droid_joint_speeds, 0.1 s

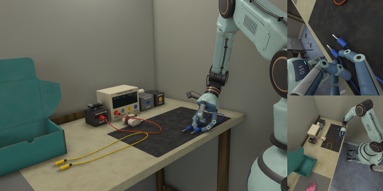R joints 38 48 100 -142 -68 -163, 363 -147 20, -6 70 -71, 7 -71 -70, 29, tips 0 28 103, 17 9 148, -17 9 147. Torso joints 290. Base. Camera -154 630 391, 71 -66 -24, -69 -73 -5

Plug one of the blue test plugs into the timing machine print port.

[0.00, -0.01, 0.02, 0.00, 0.01, -0.01, 0.95, 0.000, 0.000, 0.000, -0.030, -0.020, -0.030, 0.020, -0.020, -0.030, 0.000, 0.000, 0.000, 0.00]
